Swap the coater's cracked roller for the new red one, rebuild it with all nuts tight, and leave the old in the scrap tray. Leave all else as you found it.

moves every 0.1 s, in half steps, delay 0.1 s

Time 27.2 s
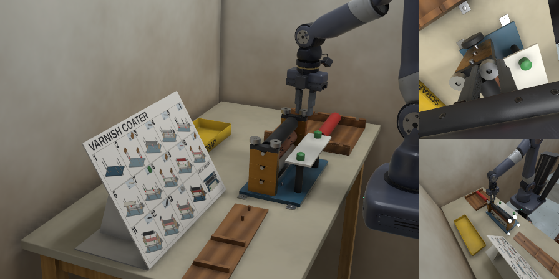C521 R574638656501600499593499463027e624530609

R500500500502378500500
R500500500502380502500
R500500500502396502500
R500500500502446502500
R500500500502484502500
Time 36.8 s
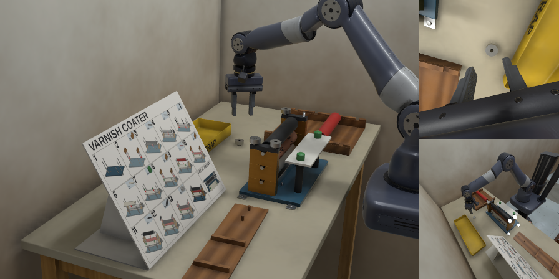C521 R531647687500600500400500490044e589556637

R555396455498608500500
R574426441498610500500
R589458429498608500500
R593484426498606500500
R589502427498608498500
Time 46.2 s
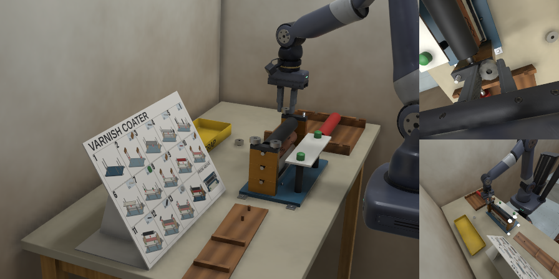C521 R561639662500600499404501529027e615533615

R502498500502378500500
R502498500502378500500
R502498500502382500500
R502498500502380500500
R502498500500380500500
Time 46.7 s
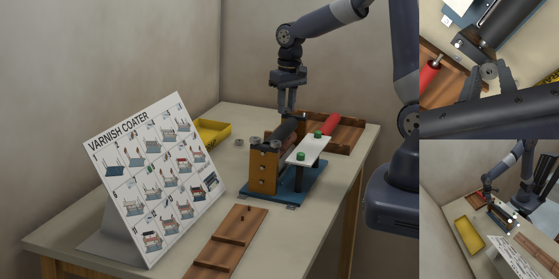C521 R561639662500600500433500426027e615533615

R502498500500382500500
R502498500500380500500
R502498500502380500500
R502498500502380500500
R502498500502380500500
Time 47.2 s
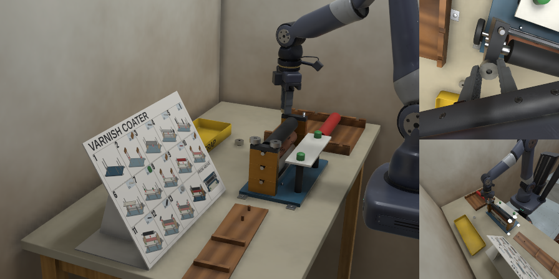C521 R561639662500600500528500404027e615533615

R502498500502382500500
R502498500502380500500
R502498500502378500500
R502498500502380500500
R502498500502378502500
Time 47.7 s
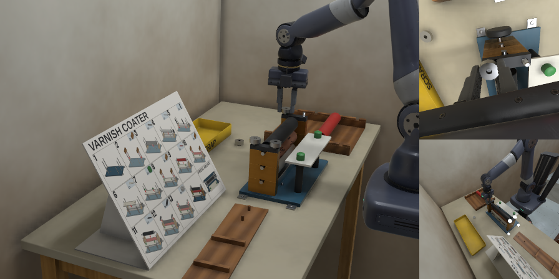C521 R561639662501600499598499482027e615533615

R502498500502390502500
R502498500502430502500
R502498500502474502500
hold
hold
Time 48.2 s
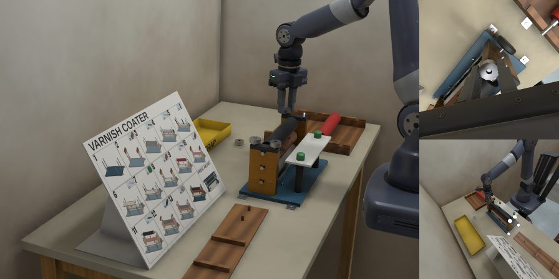C521 R561639662500600500583500556027e615533615

R502498500500500500513
hold
hold
hold
R500500498500510502500
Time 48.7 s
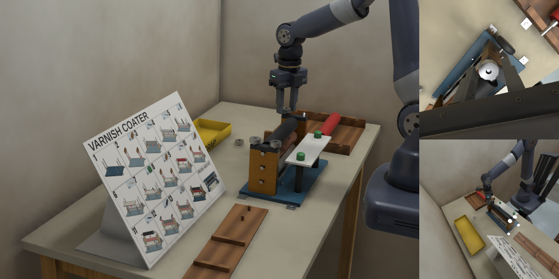C521 R562638662501600500583500556040e615533615

R500500498500552500500
R502500500500594500500
R502500500500614500500
R502498500500618500500
R500498500500620500500
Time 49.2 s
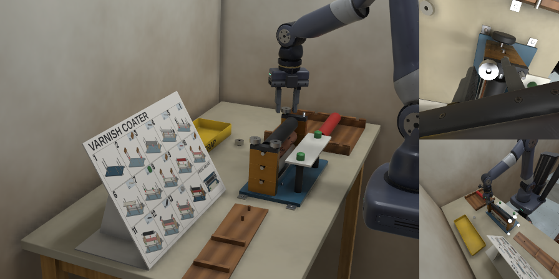C521 R562639662500600500599500490040e615533615

R500498500498622502500
R500500500498622502500
R502500500500618500500
R502500500500622500500
R502498498498622500500
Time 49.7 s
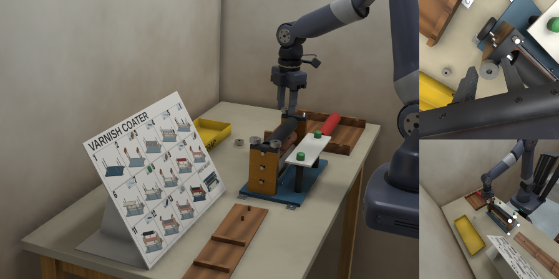C521 R562639662500600500534500406040e615533615

R500498500498620500500
R500500500500618500500
R502500500500622500500
R502500500500620500500
R500500500498620502500
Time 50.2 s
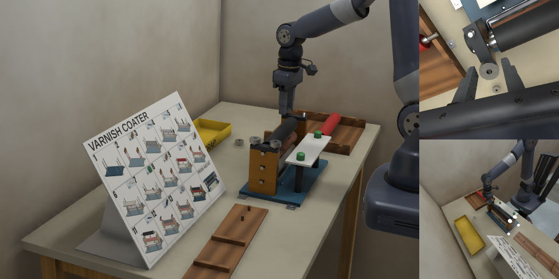C521 R562639662500600500429500429040e615533615

R500498498498618502500
R502498500500620500500
R502500500500620500500
R500500500500618500500
R500498500498622500500
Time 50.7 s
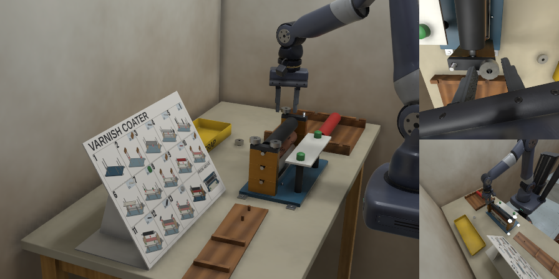C521 R562639662500600500405500532040e615533615

R500498500500620502500
R502500500500620502500
R502500498500620500500
R502500498498610500460
R500498500500572500500
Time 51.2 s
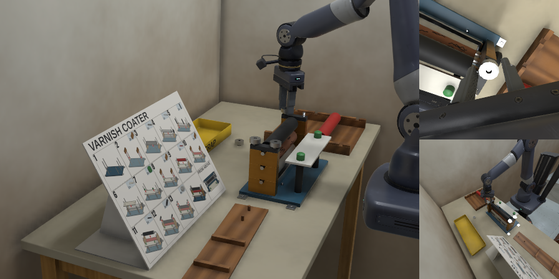C521 R562639662500600500487500599039e615533615

hold
R500500500500504500500
R502500500500492500500
R502500500500450500500
R502498500500404500500
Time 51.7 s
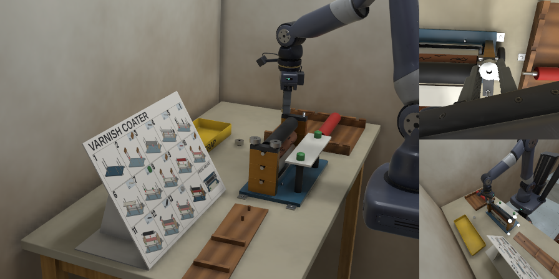C521 R562639662500600500502500600027e615533615

R502498500500386500500
R502498500500380500500
R502498500502378500500
R502498500502382500500
R502498500502378500500
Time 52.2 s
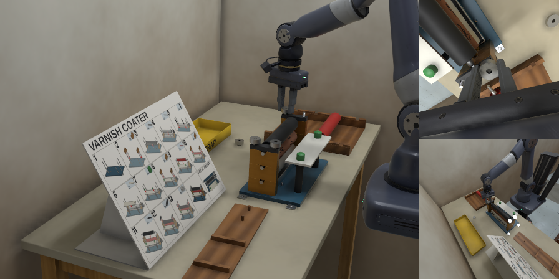C521 R562639662500600500419500559027e615533615

R502498500502378500500
R502498500502378500500
R502498500502380500500
R502498498502380500500
R502498498502380500500
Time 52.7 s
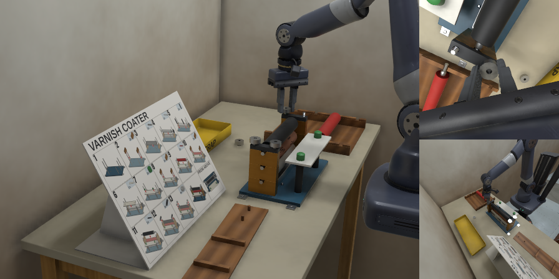C521 R561638662500600500418500443027e615533615

R502498500500378500500
R502498500500380500500
R502498500502380500500
R502498500502378500500
R502498500502382500500
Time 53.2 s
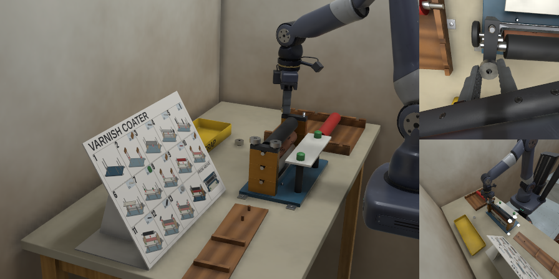C521 R561638662500600500516500401027e615533615

R502498500502380500500
R502498500502380500500
R502498500502380500500
R502498500502378500500
R502498500502380500500
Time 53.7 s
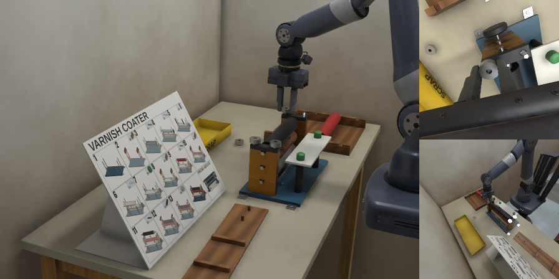C521 R561638662501600499592499461027e615533615

R502498500502380502500
R502498500502386502500
R502498500502428502500
hold
R502498500500496502500
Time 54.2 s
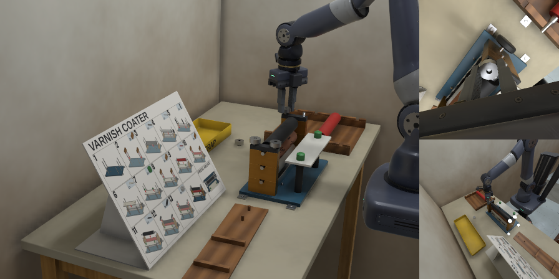C521 R562638662501600500584500555027e615533615

hold
hold
R502498500500500500513
hold
hold
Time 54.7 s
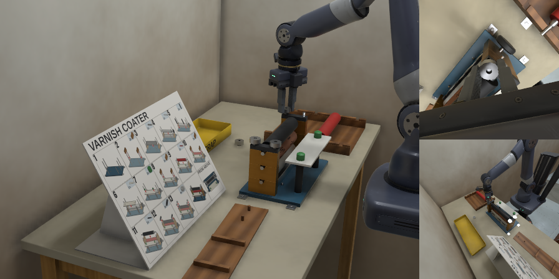C521 R562638662501600500583500556032e615533615

hold
R500500500500508502500
R500500500500550502500
R502500498500596500500
R502500498500616500500
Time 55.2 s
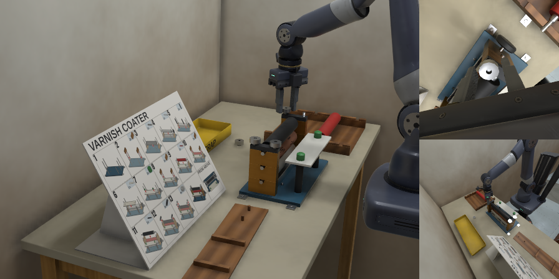C521 R562638662500600500594500533040e615533615

R500500500500620500500
R500498500498620500500
R500498500498620500500
R502500500500620500500
R502500500500620500500
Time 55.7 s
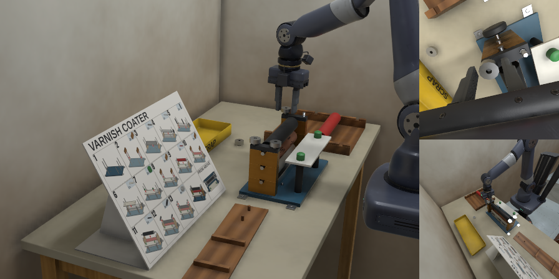C521 R561638662500600500571500430040e615533615

R502498500500620500500
R500498500498620500500
R500500500498622502500
R502500500500622500500
R502498498500620500500
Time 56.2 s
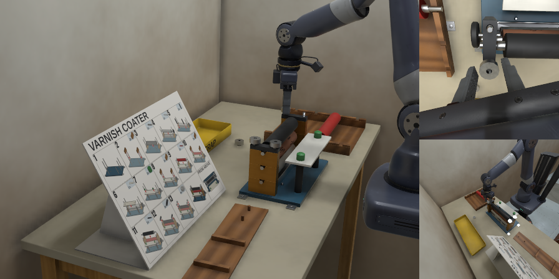C521 R562638662500600500468500405040e615533615

R500498498500620500500
R500500500498618500500
R502500500498620502500
R502500500500622502500
R502498500500622500500
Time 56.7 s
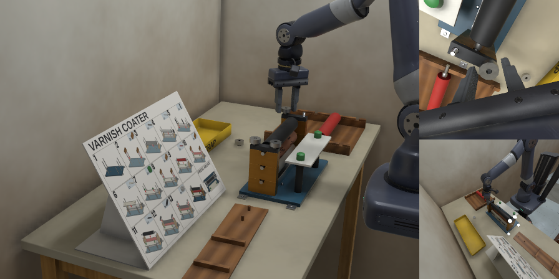C521 R562638662500600499403500477040e615533615

R500500500500620500500
R500500500500620500500
R502500498498620500500
R502498500498618502500
R500498500500620500500
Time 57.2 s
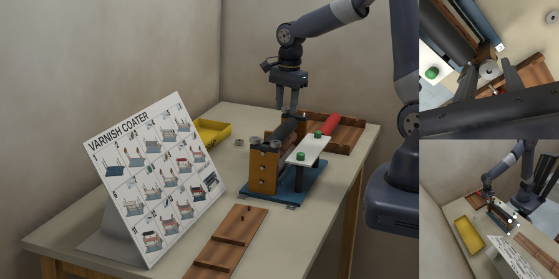C521 R562638662500600500437500578040e615533615

R500500500500614500460
R502500500500570500500
hold
hold
R500498500500492500500
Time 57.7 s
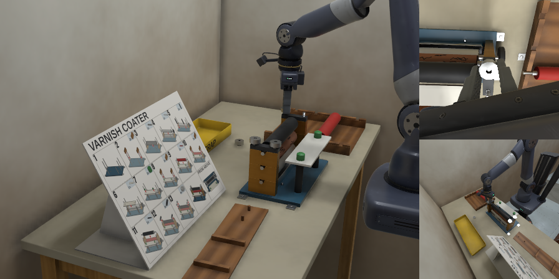C521 R562638662500600500509500600027e615533615

R500498500500450500500
R500498500500404500500
R500498500502384500500
R500498500502380500500
R500498500500378500500
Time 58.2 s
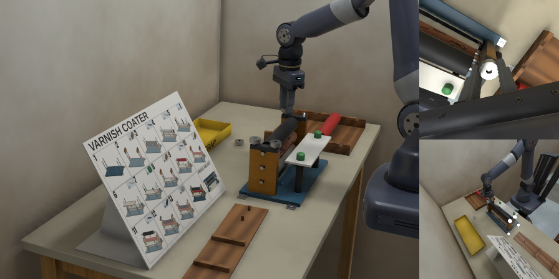C521 R562638662500600500443500582027e615533615

R500498498502378500500
R502498498502380500500
R502498498500382500500
R502498498500378500500
R502498498500380500500
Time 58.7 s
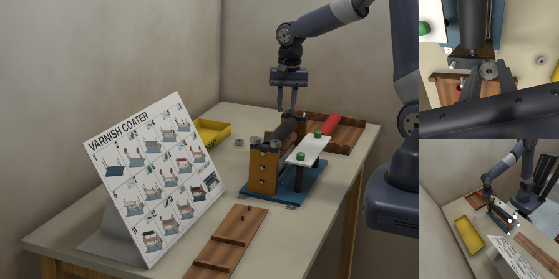C521 R561638662500600500401500484027e615533615

R502498498500380500500
R502498498502380500500
R502498498502382500500
R502498498500380500500
R502498498500378500500
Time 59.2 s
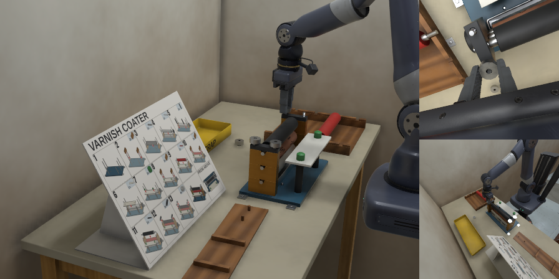C521 R561638662500600500461500408027e615533615

R502498498502378500500
R504498501502380500500
R504498501502382500500
R504498501502380500500
R502498500502380500500
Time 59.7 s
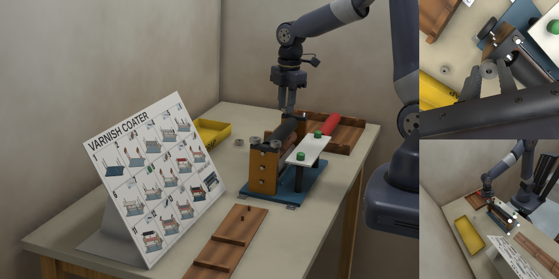C521 R561638662500600499566500425027e615533615

R502498500502378500500
R502498500502380500500
R502498500502382500500
R502498500502388502500
R502498500502430502500
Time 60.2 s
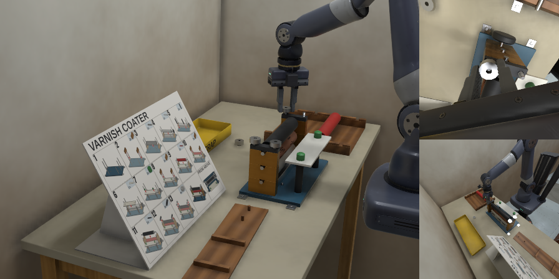C521 R562638662501600499596499528027e615533615

hold
hold
hold
R502498500502500502513
hold
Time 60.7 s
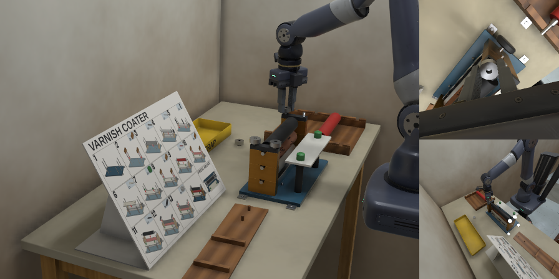C521 R562638662501600499583500556027e615533615

hold
R500500500500500500500
R500500500500526500500
R500500500500570500500
R502498500498602500500
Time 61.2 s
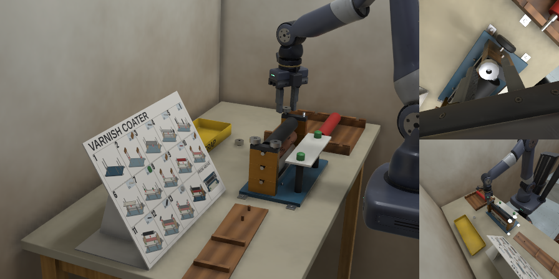C521 R562638662500600500590500543040e615533615

R502498500498614500500
R500500500500614500500
R500500500500616500500
R502500498500614500500
R502498500500616500500
